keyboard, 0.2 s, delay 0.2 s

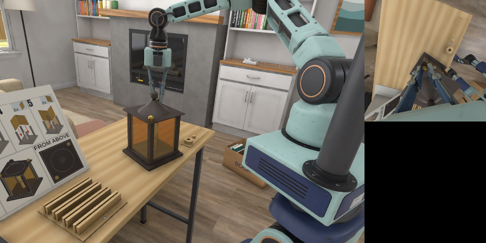R -79 271 860, 0 100 1, 100 0 7, 18. Base. Camera 1277, 3 39 92, 100 -8 0

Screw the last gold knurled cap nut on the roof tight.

> z18
